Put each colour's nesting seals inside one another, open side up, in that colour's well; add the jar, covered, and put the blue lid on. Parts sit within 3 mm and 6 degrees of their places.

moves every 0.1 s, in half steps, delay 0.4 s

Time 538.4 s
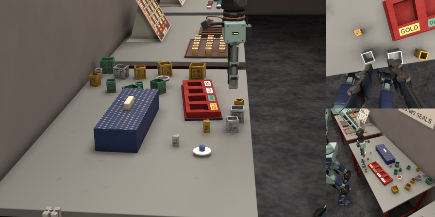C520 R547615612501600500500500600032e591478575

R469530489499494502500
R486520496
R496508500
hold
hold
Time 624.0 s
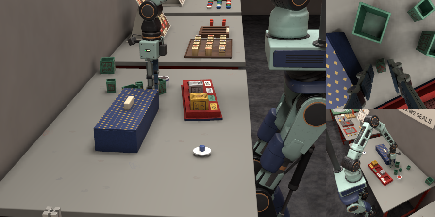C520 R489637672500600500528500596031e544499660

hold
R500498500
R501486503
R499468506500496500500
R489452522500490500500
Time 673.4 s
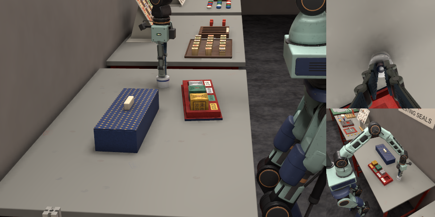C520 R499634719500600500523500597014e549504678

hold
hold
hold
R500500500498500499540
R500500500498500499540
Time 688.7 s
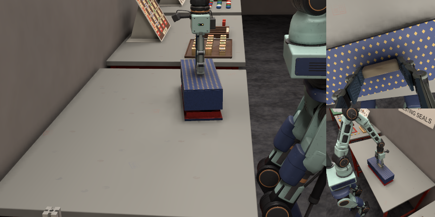C520 R531617672500600500502500600069e582477657

R500500500
R500502500
R500506500
R500510500
R500510500
R500510500
R500510500
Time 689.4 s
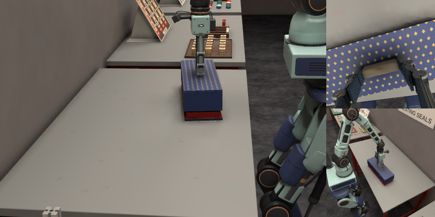C520 R531618672500600500502500600069e581477657

R501510498
R500510500
R500510500
R500510500
R500510500
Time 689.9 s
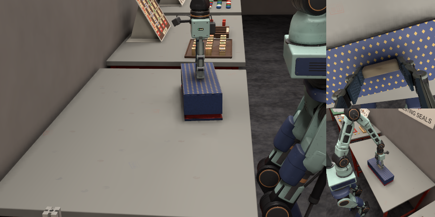C520 R531621671500600500502500600069e578478657

R500510500
R500510500
R500498500
hold
hold
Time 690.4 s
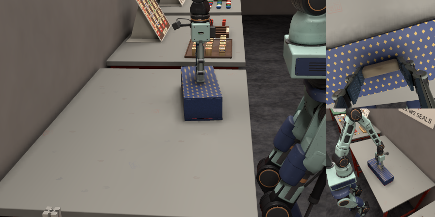C520 R531624671500600500502500600069e576480657

hold
hold
hold
R499500502500500500515
hold
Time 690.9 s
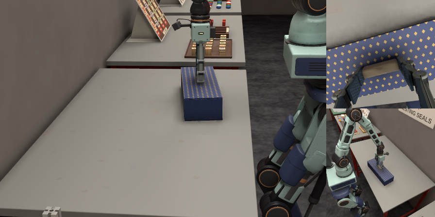C520 R531624671500600500502500600069e576480657

hold
hold
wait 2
R500492500
R500476500
R500454500
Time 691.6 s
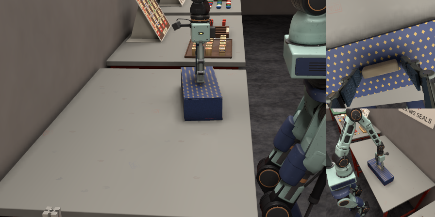C520 R531624672500600500502500600084e576480657

R503432499
R502420501
R502418501
R500428500
R500448500
R500468500
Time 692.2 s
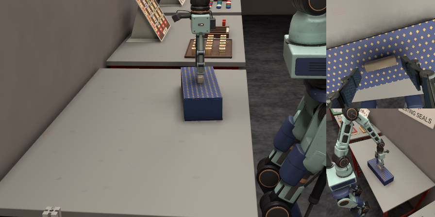C520 R531612671500600500502500600084e588474657

hold
hold
hold
hold
hold
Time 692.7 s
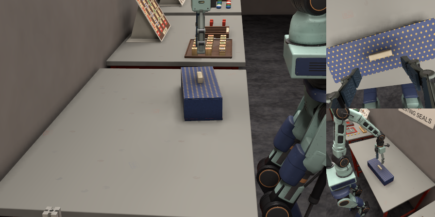C520 R531598671500600499502501600084e597471659

hold
hold
hold
hold
hold
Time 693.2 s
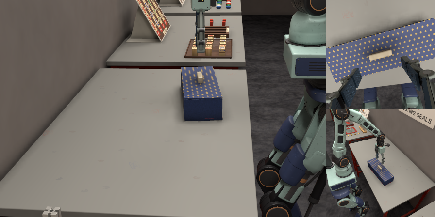C520 R531598671500600499502501600084e597471659

hold
hold
hold
hold
hold
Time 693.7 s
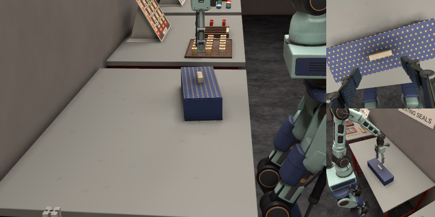C520 R531598671500600499502501600084e597471659

done
